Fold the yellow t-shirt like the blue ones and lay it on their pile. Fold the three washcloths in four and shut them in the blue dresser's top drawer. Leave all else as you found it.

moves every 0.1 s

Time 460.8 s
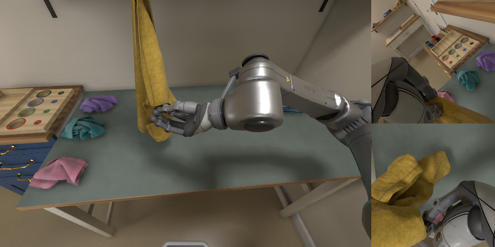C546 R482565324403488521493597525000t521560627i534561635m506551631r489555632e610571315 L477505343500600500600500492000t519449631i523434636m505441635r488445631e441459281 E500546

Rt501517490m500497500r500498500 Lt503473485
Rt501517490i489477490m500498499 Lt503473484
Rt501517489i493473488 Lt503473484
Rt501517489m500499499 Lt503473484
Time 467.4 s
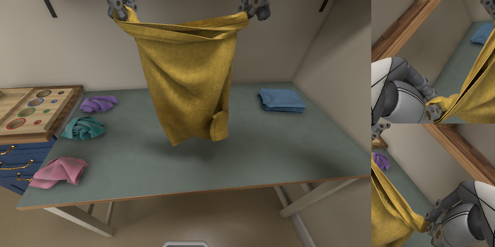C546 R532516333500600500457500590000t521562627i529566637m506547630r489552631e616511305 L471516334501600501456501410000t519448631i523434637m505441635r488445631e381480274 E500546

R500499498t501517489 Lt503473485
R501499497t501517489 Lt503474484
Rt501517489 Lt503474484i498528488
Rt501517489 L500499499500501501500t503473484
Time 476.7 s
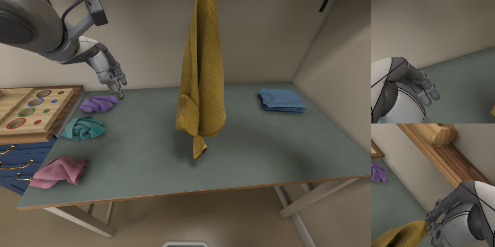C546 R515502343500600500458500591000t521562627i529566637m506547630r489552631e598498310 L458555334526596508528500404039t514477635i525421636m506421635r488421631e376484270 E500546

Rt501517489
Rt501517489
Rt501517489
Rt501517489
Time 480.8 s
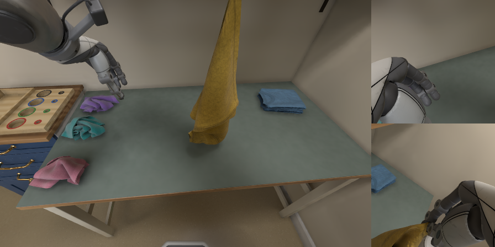C546 R523505341500600500600500506000t521561628i529566638m506547630r489551631e559458279 L458555334526596508528500404039t514477635i525421636m506421635r488421631e376484270 E500546

Rt501519488
Rt501519488
R501499498t501519488
R502499498t501519488
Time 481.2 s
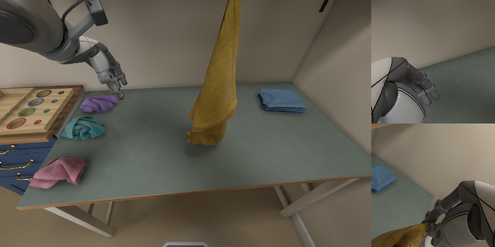C546 R523505341500600500600500506000t521561628i529566638m506547630r489551631e559458279 L458555334527596508528500404039t514477635i525421636m506421635r488421631e376484270 E500546

Rt501519488
Rt501519488
Rt501519488
Rt501519488
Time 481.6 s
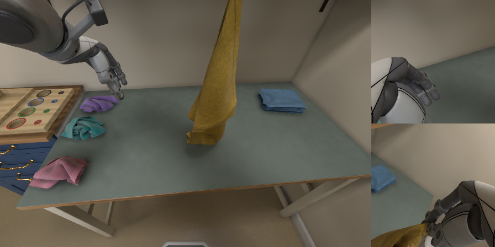C546 R523505341500600500600500506000t521561628i529566638m506547630r489551631e559458279 L458555334526596508528500404039t514477635i525421636m506421635r488421631e376484270 E500546

Rt501519488
Rt501519488
Rt501519488
Rt501519488
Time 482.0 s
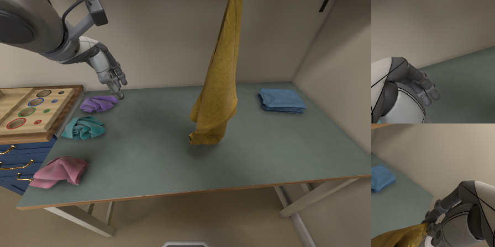C546 R523505341500600500600500506000t521561628i529566638m506547630r489551631e559458279 L458555334527596508528500404039t514477635i525421636m506421635r488421631e376484270 E500546

Rt501519488
Rt501519488
Rt501519488
Rt501519488
Rt501519488
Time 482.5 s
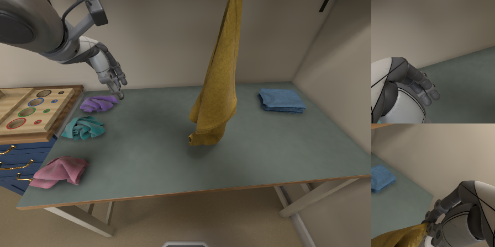C546 R523505341500600500600500506000t521561628i529566638m506547630r489551631e559458279 L458555334527596508528500404039t514477635i525421636m506421635r488421631e376484270 E500546

Rt501519488
Rt501519488
Rt501519488
Rt501519488
Rt501519488
R500497499t501519488
R498490502t501519488e488499498
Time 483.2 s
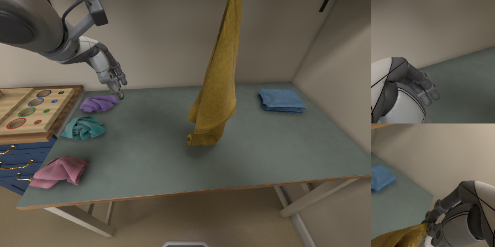C546 R523504341500600500600500506000t521561628i529566638m506547630r489551631e559458279 L458555334526596508528500404039t514477635i525421636m506421635r488421631e376484270 E500546

R495484504t501519488e480497494
R493482504t501519488e476497493
R493482504t501519488e474498493
R494482504t501519488e473500493
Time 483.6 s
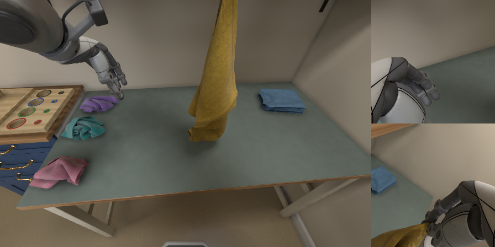C546 R520498343500600499600500506000t521561628i529566638m506547630r489551631e550457276 L458555334526596508528500404039t514477635i525421636m506421635r488421631e376484270 E500546

R495484504501501500500t501519488e475501495
R498491501t501519488e485501498
R500497499t501519488e494501501
Rt501519488
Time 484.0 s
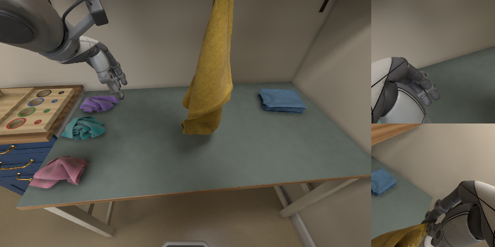C546 R518493344500600500600500505000t521561628i529566638m506547630r489551631e544456274 L458555334527596508528500404039t514477635i525421636m506421635r488421631e376484270 E500546

R502499499t501519488
Rt501519488
Rt501519488
Rt501519488
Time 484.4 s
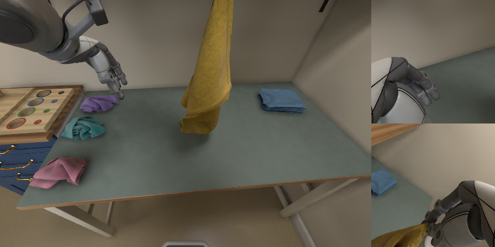C546 R518493344500600500600500505000t521561628i529566638m506547630r489551631e543456274 L458555334527596508528500404039t514477635i525421636m506421635r488421631e376484270 E500546

Rt501519488
Rt501519488
Rt501519488
Rt501519488
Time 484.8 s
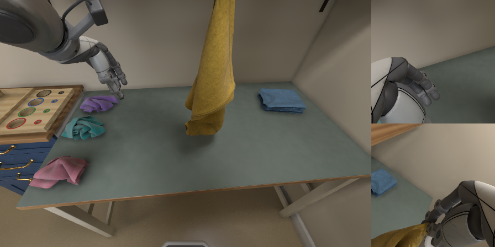C546 R518493344500600500600500506000t521561628i529566638m506547630r489551631e543456274 L458555334527596508528500404039t514477635i525421636m506421635r488421631e376484270 E500546

Rt501519488
Rt501519488
Rt501519488
Rt501519488
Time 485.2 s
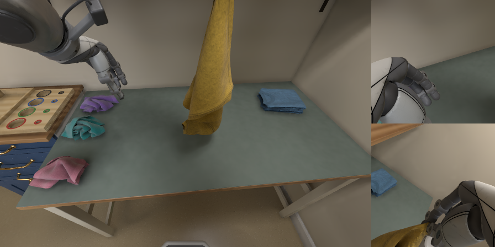C546 R518493344500600500600500505000t521561628i529566638m506547630r489551631e543456274 L458555334527596508528500404039t514477635i525421636m506421635r488421631e376484270 E500546

Rt501519488
Rt501519488
Rt501519488
Rt501519488
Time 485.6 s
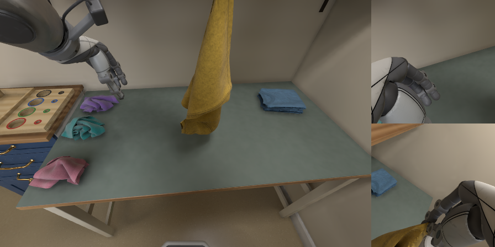C546 R518493344500600500600500505000t521561628i529566638m506547630r489551631e543456274 L458555334527596508528500404039t514477635i525421636m506421635r488421631e376484270 E500546

R502499497500500506500t501519488
R502500496500501513500t501519488e526500508
R503500496501502517500t501519488e537502511
R503501496501502519500t501519488e539504511
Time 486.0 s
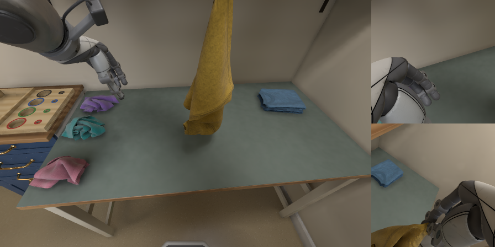C546 R517494344485599501599515504000t521561628i529566638m506547630r489551631e553456276 L459555334527596508528500404039t514477635i525421636m506421635r488421631e376484270 E500546

R502501496500502519500t501519488e539506511
R501501496500502519500t501519488e539508511
R499501495500502519500t501519488e537508508
R500501495500502519500t501519488
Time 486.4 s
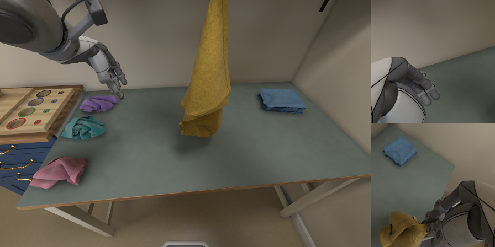C546 R516494343459591503591541502000t521561628i529566638m506547630r489551631e569458278 L458555334527596508528500404039t514477635i525421636m506421635r488421631e376484270 E500546

R500501495501502519500t501519488
R500502495501502519500t501519488
R499502495500502519500t501519488
R499502495499502518500t501519488
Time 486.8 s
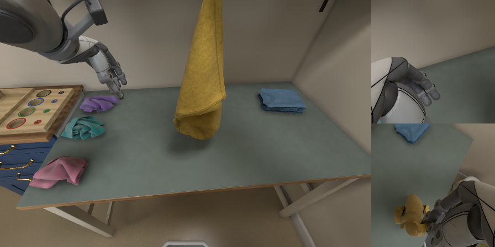C546 R514495341436576505577564500000t521561628i529566638m506547630r489551631e584462278 L458555334527596508528500404039t514477635i525421636m506421635r488421631e375484270 E500546

R498502495497503518500t501519488e526510501
R497502495495505517500t501519488
R495503495493505517500t501519488
R494503495493505517500t501519488
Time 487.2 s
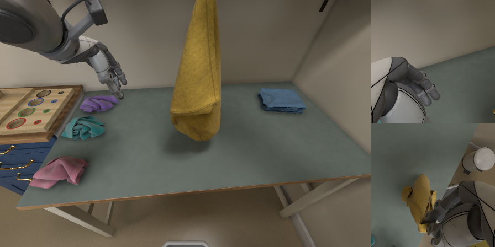C546 R511495340419558506558581491000t521561628i529566638m506547630r489551631e595466278 L458555334527596508528500404039t514477635i525421636m506421635r488421631e375484270 E500546

R494503495493505517500t501519488
R495503494493505517500t501519488
R495503494493505517500t501519488
R495503495493505516500t501519488e520513501
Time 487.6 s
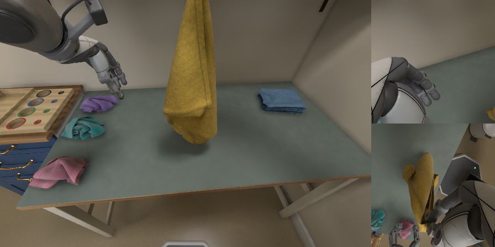C546 R508496338409540508538590480000t521561628i529566638m506547630r489551631e604472279 L458555334527596507528500404039t514477635i525421636m506421635r488421631e375484270 E500546

R495503496493505515500t501519488e517512502
R496502496491505514500t501519488e515513503
R497501497488504510500t501519488
R498500497485503506500t501519488
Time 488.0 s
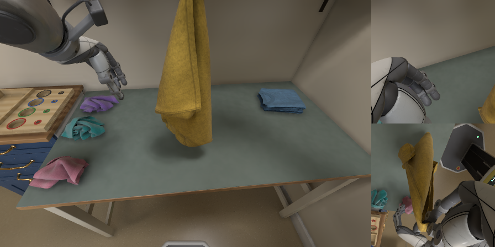C546 R506496337403521512515592464000t521561628i529566638m506547630r489551631e610477279 L458555334526596508528500404039t514477635i525421636m506421635r488421631e375484270 E500546

R497500497483503504500t501519488
R497500498482503503500t501519488
R497500498482503503500t501519488
R498500498482503504500t501519488e496504509
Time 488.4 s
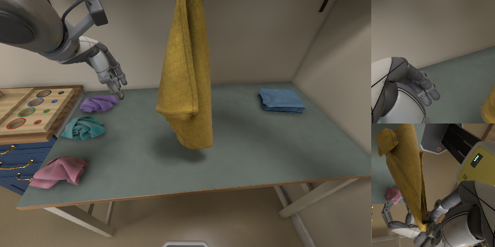C546 R505496336402519511509580440000t521561628i529566638m506547630r489551631e609479283 L458555334526596508528500404039t514477635i525421636m506421635r488421631e376484270 E500546

R499500497482503504500t501519488
R499499497482503504500t501519488
R499499498482503503500t501519488
R499500498483503503500t501519488
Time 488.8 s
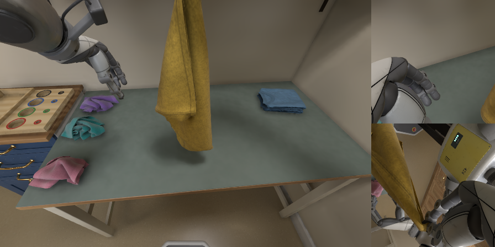C546 R504496336402517511502561421000t521561628i529566638m506547630r489551631e609480286 L458555334526596508528500404039t514477635i525421636m506421635r488421631e375484270 E500546

R499500498483503504500t501519488e499505508
R500499498483503504500t501519488
R500499498487502502500t501519488
Rt501519488
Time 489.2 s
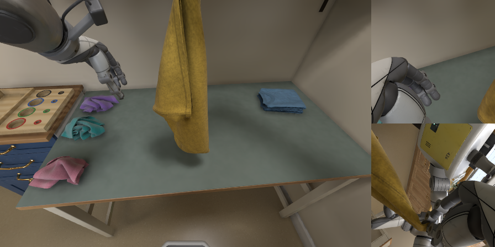C546 R504496336402516511496541409000t521561628i529566638m506547630r489551631e609482288 L458555334526596508528500404039t514477635i525421636m506421635r488421631e375484270 E500546

Rt501519488
Rt501519488
Rt501519488
R501500499500500501500t501519488
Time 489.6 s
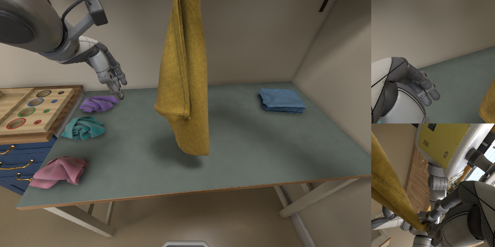C546 R503496336402516511496540409000t521561628i529566638m506547630r489551631e609483288 L458555334526596508528500404039t514477635i525421636m506421635r488421631e375484270 E500546

Rt501519488
Rt501519488
R500499498t501519488
Rt501519488
Rt501519488
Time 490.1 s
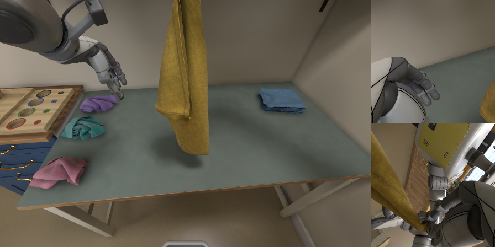C546 R504497336402515511496540409000t521561628i529566638m506547630r489551631e610483288 L458555334526596508528500404039t514477635i525421636m506421635r488421631e375484270 E500546

Rt501519488
Rt501519488
Rt501519488
Rt501519488
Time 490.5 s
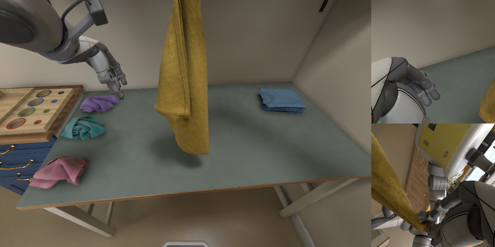C546 R504497336402515511496540409000t521561628i529566638m506547630r489551631e610483288 L458555334526596508528500404039t514477635i525421636m506421635r488421631e375484270 E500546

Rt501519488
Rt501519488
Rt501519488
Rt501519488
Rt501519488
R501499499t501519488 L501500499499500499500r500499500
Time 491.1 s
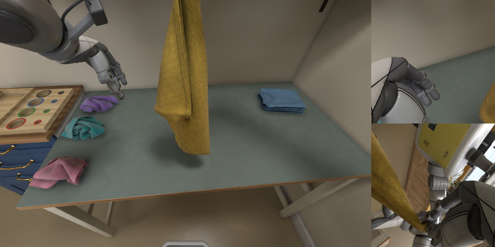C546 R504497336402515511496540409000t521561628i529566638m506547630r489551631e610483288 L458555334527596507528499404039t514477635i525421636m506421635r488421631e375484270 E500546

R506499502500502500500t501519488 L502504502497497493500t500503499i500497500m500497500r500497500
R510499504500505500500t501519488 L503508504495494487500
R512499505500506500500t501519488 L503510505494493484500t500502500i500498500
R512499505500505500500t501519488 L504510504493493483500e491512503
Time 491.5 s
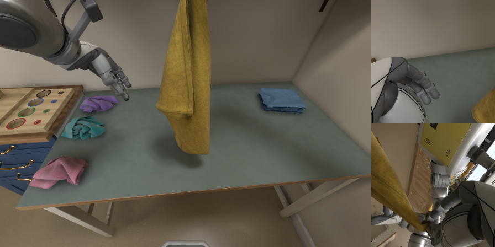C546 R508496338403515518490540409000t521561628i529566638m506547630r489551631e612484286 L460558336543590503535486407045t514480634i525419636m506419635r488418631e373488271 E500546

R511500505500505500500t501519488 L505510503493493483500e492511503
R511499505500506500500t501519488 L506510503494493483500e493512503
R511499504500506500500t501519488 L506510503494494484500
R511499504500506500500t501519488 L506509503494494484500
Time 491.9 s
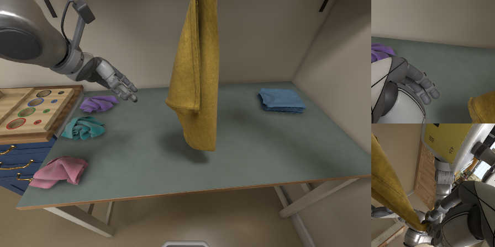C546 R512497341404515526482540410000t521561628i529566638m506547630r489551631e616485283 L464562337564577500538468413045t514479634i525419636m506419635r488418631e369493272 E500546

R510499504500505500500t501519488 L507509502494493484500
R510499504500505500500t501519488 L508510501493493484500
R509499504500506500500t501519488e504499494 L508511500493493483500
R509500503500506500500t501519488 L508510500494493483500
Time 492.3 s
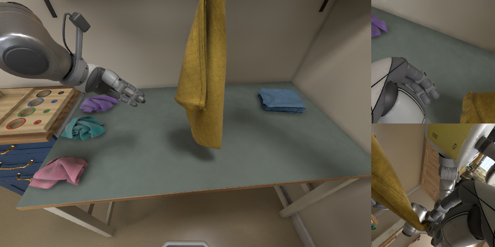C546 R516497344407515533475540412000t521561628i529566638m506547630r489551631e619485280 L468566338581559500537450421045t514479634i525419636m506418635r488418631e366499274 E500546

R508499502500505500500t501519488 L508509499494493484500
R507499502500505500500t501519488 L509510499494493484500
R507499502500506500500t501519488 L510510499494493484500
R506499502500506500500t501519488 L510510498493494484500
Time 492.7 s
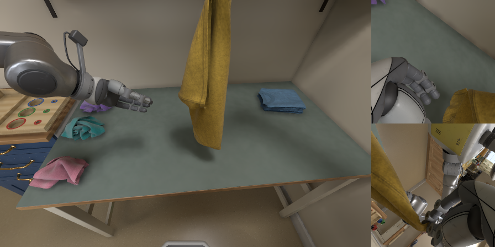C546 R519497346410515541468540414000t521561628i529566638m506547630r489551631e621486277 L472570339592539504530435430045t514479634i525419636m506418635r488418631e365504276 E500546

R506499501500505500500t501519488 L510509497493494484500e501506509
R505499501500504500500t501519488 L510510496494493484500e504504511
R505499501500504500500t501519488 L512510496494493484500e504507514
R505499501500504500500t501519488 L513510495493493484500e501515516
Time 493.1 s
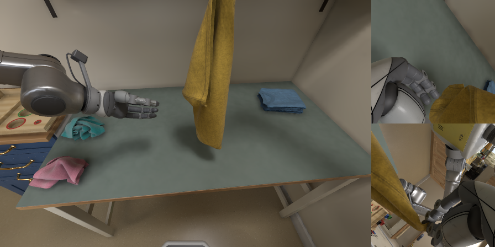C546 R522496347413515546462540416000t521561628i529566638m506547630r489551631e623486275 L477573338598516511520423440045t514479634i525419636m506418635r488418631e366506280 E500546

R505500501500503500500t501519488 L514510494493493484500
R505500501500503500500t501519488 L515510495493493484500
R504499501500503500500t501519488 L514510496493493484500
R504498501500503500500t501519488 L514509495493493484500
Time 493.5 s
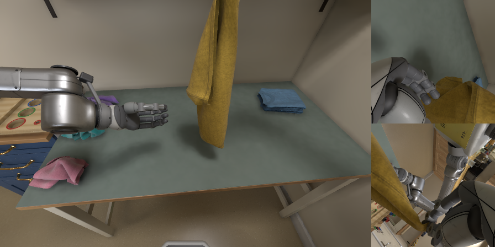C546 R524497348415515550459540418000t521561628i529566638m506547630r489551631e624487273 L483577337598495520505414449045t514479634i525419636m506418635r488418631e362523286 E500546

R504499501500503500500t501519488e504505501 L516508494494493484500
R503499500500503500500t501519488e505507502 L517508494494493483500
R504500500500503500500t501519488e503504500 L518508494493492483500e501574508
R503499500500503500500t501519488 L518508494493492483500e505580504
